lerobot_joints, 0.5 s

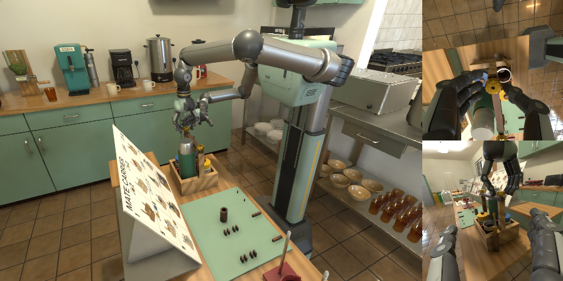R joints -21 36 13 111 -53 27 115, 448 -199 188, 50 87 -3, 87 -50 -1, 126, tips 0 -75 145, 23 74 147, 0 74 147, -23 74 147. L joints 107 -8 -111 69 -74 24 154, 548 -91 235, 0 0 -100, -97 24 0, 36, tips 0 28 145, 23 -26 146, 0 -26 147, -23 -26 146. Torso joints 772. Base. Camera 851 810 682, -38 -79 -48, -90 43 0
{"right_j1.pos": -20.8, "right_j2.pos": 35.6, "right_j3.pos": 13.0, "right_j4.pos": 111.5, "right_j5.pos": -53.1, "right_j6.pos": 27.5, "right_j7.pos": 115.2, "right_grip.pos": 100, "right_thumb_x.pos": 0.0, "right_thumb_y.pos": -75.3, "right_thumb_z.pos": 145.1, "right_index_x.pos": 23.0, "right_index_y.pos": 73.6, "right_index_z.pos": 146.7, "right_middle_x.pos": 0.0, "right_middle_y.pos": 73.6, "right_middle_z.pos": 146.7, "right_ring_x.pos": -23.0, "right_ring_y.pos": 73.6, "right_ring_z.pos": 146.7, "left_j1.pos": 107.3, "left_j2.pos": -8.5, "left_j3.pos": -110.6, "left_j4.pos": 69.0, "left_j5.pos": -74.2, "left_j6.pos": 23.9, "left_j7.pos": 153.9, "left_grip.pos": 29, "left_thumb_x.pos": 0.0, "left_thumb_y.pos": 27.8, "left_thumb_z.pos": 145.0, "left_index_x.pos": 23.0, "left_index_y.pos": -25.5, "left_index_z.pos": 146.4, "left_middle_x.pos": 0.0, "left_middle_y.pos": -26.0, "left_middle_z.pos": 146.6, "left_ring_x.pos": -23.0, "left_ring_y.pos": -25.9, "left_ring_z.pos": 146.3, "t1.pos": 772.1, "forward.pos": 0.0, "left.pos": 0.0, "turn_left.pos": 0.0}

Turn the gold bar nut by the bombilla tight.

{"right_j1.pos": -20.8, "right_j2.pos": 35.6, "right_j3.pos": 13.0, "right_j4.pos": 111.5, "right_j5.pos": -53.1, "right_j6.pos": 27.5, "right_j7.pos": 115.2, "right_grip.pos": 100, "right_thumb_x.pos": 0.0, "right_thumb_y.pos": -75.3, "right_thumb_z.pos": 145.1, "right_index_x.pos": 23.0, "right_index_y.pos": 73.6, "right_index_z.pos": 146.8, "right_middle_x.pos": 0.0, "right_middle_y.pos": 73.6, "right_middle_z.pos": 146.8, "right_ring_x.pos": -23.0, "right_ring_y.pos": 73.6, "right_ring_z.pos": 146.8, "left_j1.pos": 107.8, "left_j2.pos": -7.8, "left_j3.pos": -111.1, "left_j4.pos": 70.3, "left_j5.pos": -72.9, "left_j6.pos": 24.4, "left_j7.pos": 151.5, "left_grip.pos": 13, "left_thumb_x.pos": 0.0, "left_thumb_y.pos": 18.9, "left_thumb_z.pos": 145.0, "left_index_x.pos": 23.0, "left_index_y.pos": -16.8, "left_index_z.pos": 146.4, "left_middle_x.pos": 0.0, "left_middle_y.pos": -17.1, "left_middle_z.pos": 146.6, "left_ring_x.pos": -23.0, "left_ring_y.pos": -18.1, "left_ring_z.pos": 146.3, "t1.pos": 771.8, "forward.pos": 0.1, "left.pos": 0.0, "turn_left.pos": 0.0}
